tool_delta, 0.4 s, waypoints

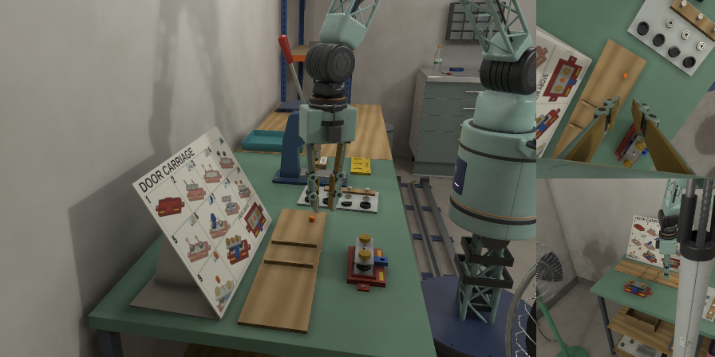R 138 441 975, 0 100 -1, 99 0 17, 31. Base. Camera 1338, 0 36 93, 100 1 0

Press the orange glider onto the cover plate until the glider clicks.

R562490522500502511500 B500500500
